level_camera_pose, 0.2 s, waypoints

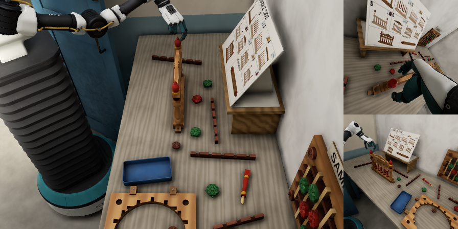R -24 746 1193, 0 100 0, 67 0 -74, 60, tips 15 9 124, 24 83 126, 6 85 125, -10 40 66, -22 39 60. Base. Camera 1024, -5 73 68, 100 6 0
R494686548500600500567500426060t500500500i500500500m500500500r500500500l500500500 B500500500

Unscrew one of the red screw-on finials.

R494687548500600500567500426042t500512500i500493500m500488500r500500501
